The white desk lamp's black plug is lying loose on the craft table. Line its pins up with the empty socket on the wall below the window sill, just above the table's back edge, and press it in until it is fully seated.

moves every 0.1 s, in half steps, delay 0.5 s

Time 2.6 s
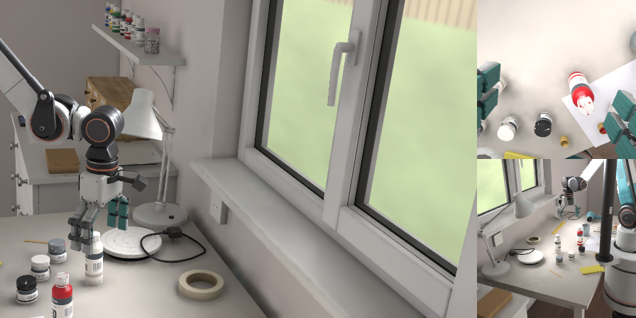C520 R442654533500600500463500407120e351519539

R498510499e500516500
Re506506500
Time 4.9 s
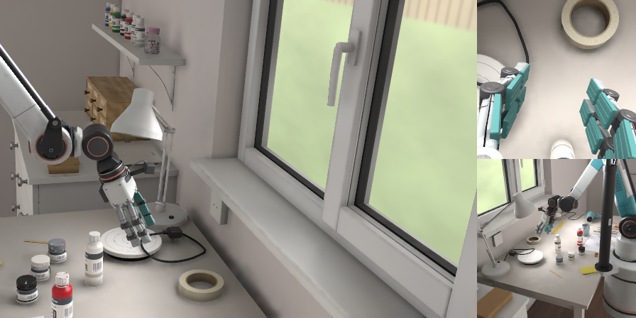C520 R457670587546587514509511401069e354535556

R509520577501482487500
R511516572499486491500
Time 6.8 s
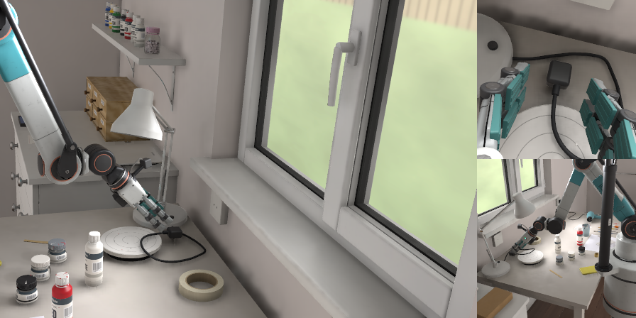C520 R461682631561572532542504410069e368548577

R517526511492498514488
R512518507495500511500
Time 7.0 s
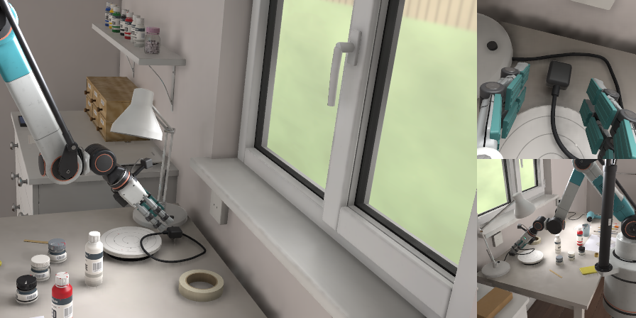C520 R463683632560573531542504409069e369549577

R507508503497500507500
R502502501
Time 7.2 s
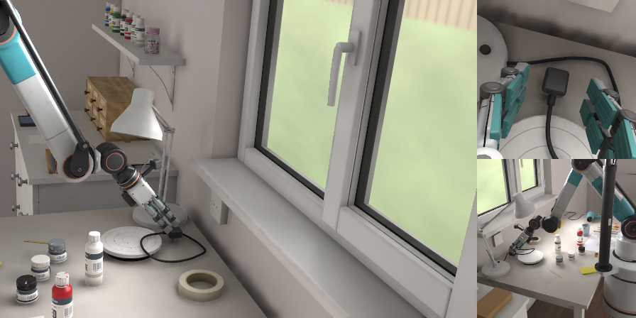C520 R467684633557577529543503410069e371550578

hold
hold
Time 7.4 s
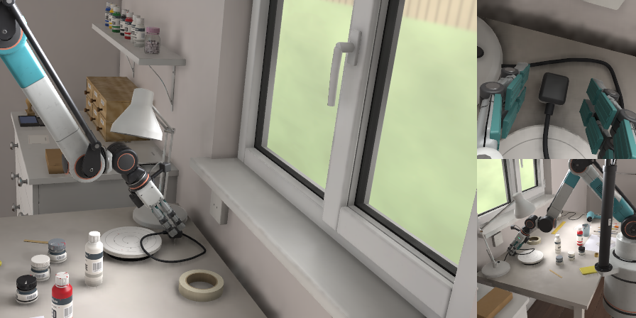C520 R471688634552581527543503410069e374553579

R497496501500500500467
hold
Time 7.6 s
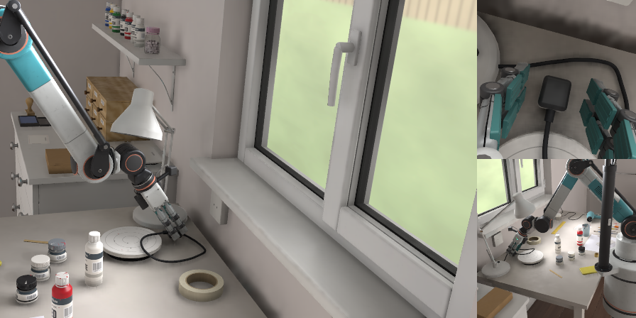C520 R472690635548584525543503410067e376555580

R498496499
hold
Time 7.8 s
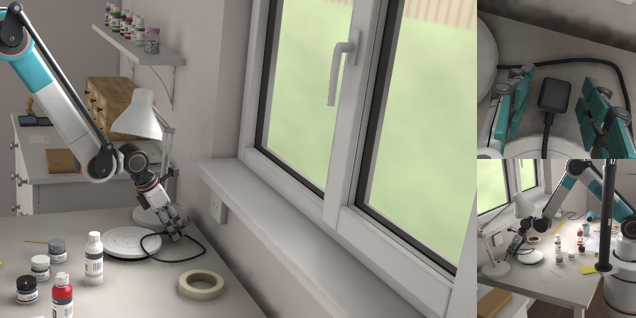C520 R473691636547585525543503410057e376556580

hold
hold
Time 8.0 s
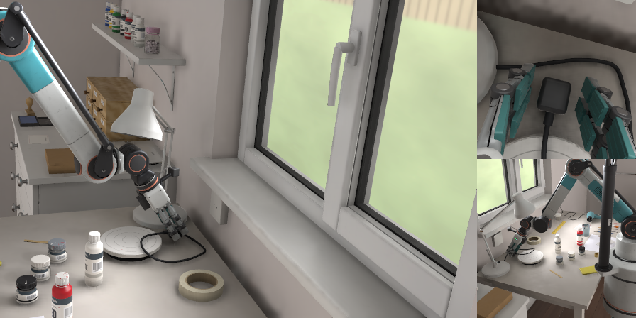C520 R473691636547585525543503410057e376556580

R503494497497494492500
R507490494493486486500
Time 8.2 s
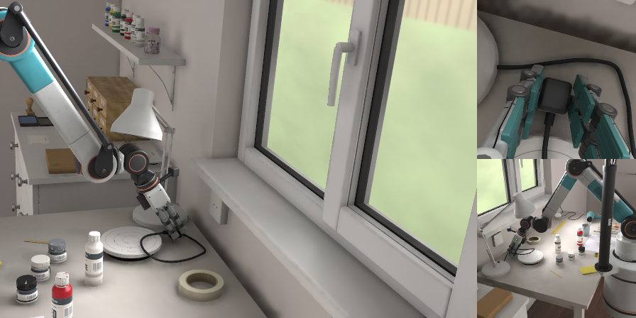C520 R473691636546585525543502410035e376556580

R508488492489480485500
R510486491484474480500
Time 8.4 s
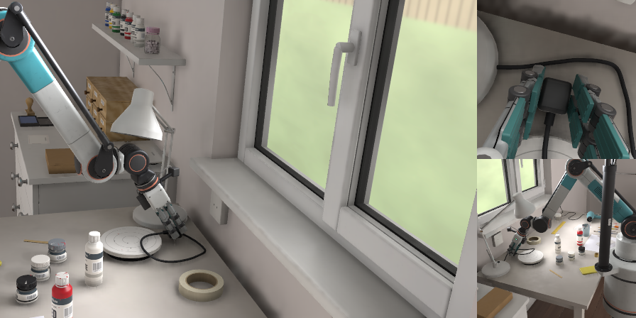C520 R473691636546585525543503410035e376556580

R509486493479468478500
R509486495475466477500
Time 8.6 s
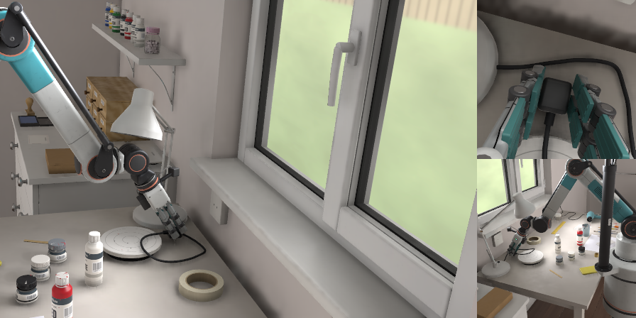C520 R473691636547585525544502410035e376556580

R508484497471464475500
R506486496469460476500
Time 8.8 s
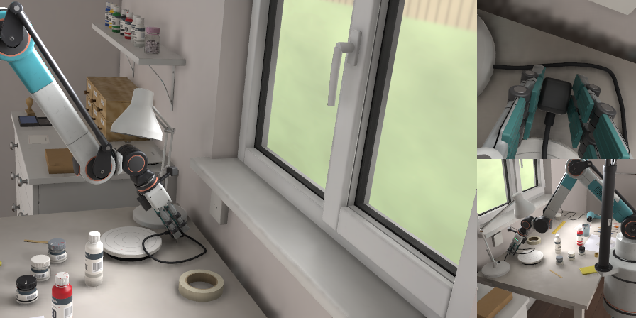C520 R474690635550583525550496413035e376556580

R504486495464456476500
R504486495462456476500
